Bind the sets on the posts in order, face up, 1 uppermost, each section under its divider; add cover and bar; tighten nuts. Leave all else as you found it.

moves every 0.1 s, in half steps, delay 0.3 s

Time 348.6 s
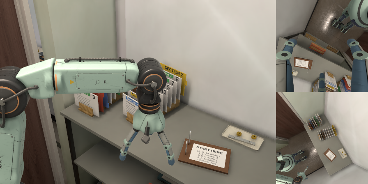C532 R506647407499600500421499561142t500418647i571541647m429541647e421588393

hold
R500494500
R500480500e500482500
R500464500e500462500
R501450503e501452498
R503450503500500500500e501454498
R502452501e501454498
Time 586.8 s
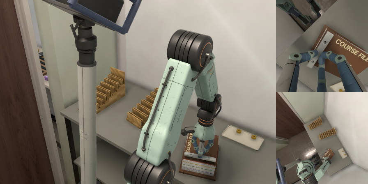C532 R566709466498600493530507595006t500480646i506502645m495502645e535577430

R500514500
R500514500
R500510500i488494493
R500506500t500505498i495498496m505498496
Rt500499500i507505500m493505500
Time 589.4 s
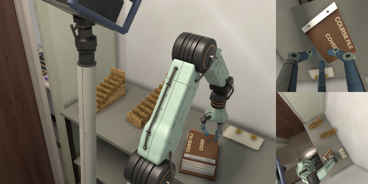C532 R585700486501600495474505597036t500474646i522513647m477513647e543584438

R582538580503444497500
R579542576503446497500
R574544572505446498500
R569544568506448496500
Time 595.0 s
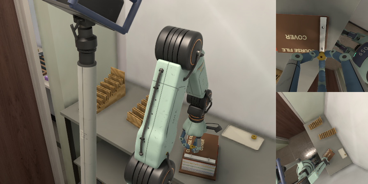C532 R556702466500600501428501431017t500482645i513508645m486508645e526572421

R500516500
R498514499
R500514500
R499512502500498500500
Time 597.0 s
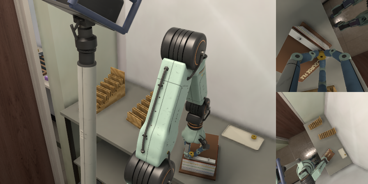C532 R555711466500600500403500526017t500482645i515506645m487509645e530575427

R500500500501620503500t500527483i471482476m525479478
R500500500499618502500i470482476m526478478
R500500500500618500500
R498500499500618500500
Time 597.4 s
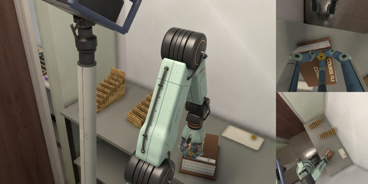C532 R556711466500600500460500592017t500482645i515506645m487508645e530575427

R498500499502618501500
R500500500502618501500
R500500500500620500500
R498500499500620500500
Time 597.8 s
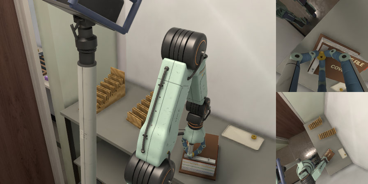C532 R556711466500600500547500588017t500482645i514507645m486508645e530575427

R498500499502618501500
R498500499502618501500
R498500499502620501500t500526485i472481477m526478478
R498500499500618500500
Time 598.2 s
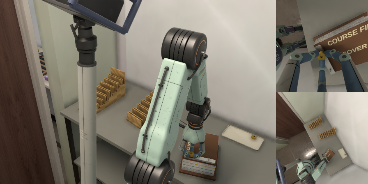C532 R556711466500600500598500518017t500483645i514508645m486508645e530575427

R497500501500618500500
R497500501502618501500
R497500501502618501500
R497500501500618500500
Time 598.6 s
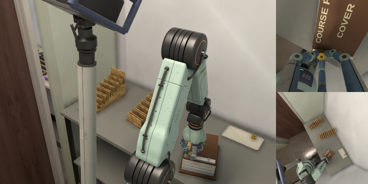C532 R556711466500600500576500435017t500482645i514507645m486508645e530575427

R499500502500610500500t500520489i478485484m521485485
R499500502500570500500t500507497i492495496m507494496
Rt500499500i501501500m499500500
R499500502500504500500t500497500i502502500m497501500
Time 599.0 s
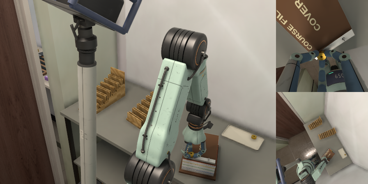C532 R556711466500600500486500401017t500482645i514507645m486508645e530575427

Rt500495500i503502500m496502500
hold
Rt500499500
Ri503502500m496501500
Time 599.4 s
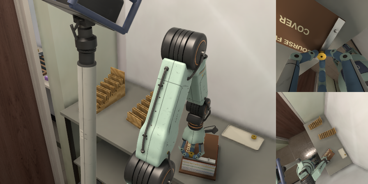C532 R556711466500600500466500406022t500480645i517509646m485510646e530575427

Rt500499501m496501501
Rt500498501i503502501
Rt500498501i502502501m498501501
hold
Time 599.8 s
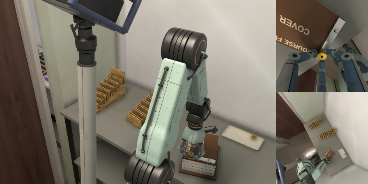C532 R556711466500600500466500406030t500477645i520511646m480512646e530575427

Rt500499500i501501500m499501500
R500500500500492500500t500499500
R502500501500450500500
R502498501500406500500
R502498501500388500500
R502500501501382498500
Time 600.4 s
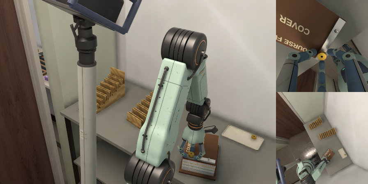C532 R556711466500600500468500405035t500475646i522513647m478513647e530575427

R500500500501382498500
R500500500500382500500
R500500500500382500500
R500500500500380500500
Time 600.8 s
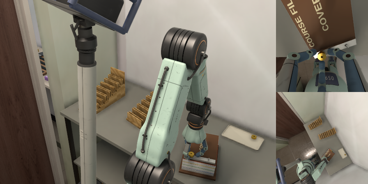C532 R556711466500600500555500416036t500474646i522513647m478513647e530575427

R500500500498382499500
R500500500498382499500
R499500502500382500500
R500500500500382500500
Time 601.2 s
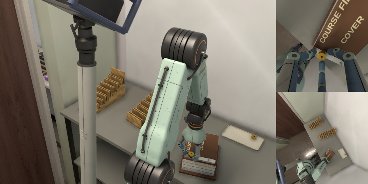C532 R556711466500600500598500479036t500474646i522513647m478513647e530575427

R500500500500382500500
R500500500500380500500
R500500500500382500500
R500500500500382500500
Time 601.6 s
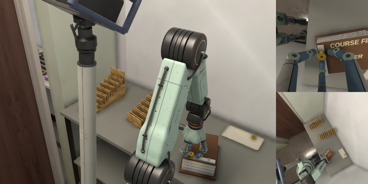C532 R556711466500600500577500563036t500474646i522513647m478513647e530575427

R500500500500382500500
R500500500501382498500
R500500500501382498500
R500500500498380499500
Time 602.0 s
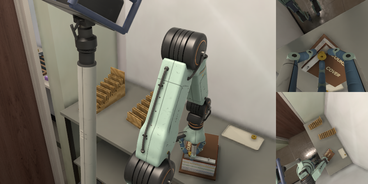C532 R556711466499600500487500599036t500474646i522513647m478513647e530575427

R500500500498382499500
R500500500500382500500
R500500500500382500500
R500500500501382498500
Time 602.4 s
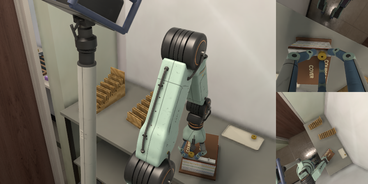C532 R556711466500600500420500561036t500474646i522513647m478513647e530575427

R500500500501382498500t500507497i491495496m509495496
R500500500500390500500t500504500i496498500m504498500
R500500500500430500500m503498501
Rt500501502i503502502m501499502
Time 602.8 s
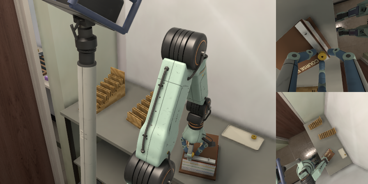C532 R556711466500600500403500476036t500474646i522513647m478513647e530575427

R500500500500496500500t500503501m503498501
Rt500504500i502501500
Rt500510495i485491493m513492493
Rt500517491i475485486m523487485
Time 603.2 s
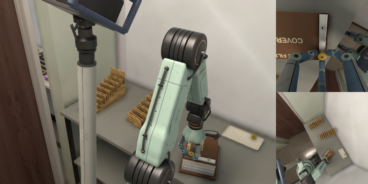C532 R556711466500600500429500430027t500479646i519511646m482510647e530575427

Rt500511495i484491493m516491491
Rt500511494i485492492m517490490
Rt500514493i483491491m520489488
Ri482490489m520489487
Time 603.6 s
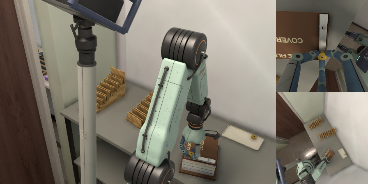C532 R556711466500600500429500430019t500483646i515508645m485508646e530575427

Ri482491490
hold
R500498500500508500500
R500498500500550500500
R500498500500594500500t500513493m519488488
R500498500500614500500t500514493i480491489m520487487
R500498500500618500500t500516491i478490487m522485485
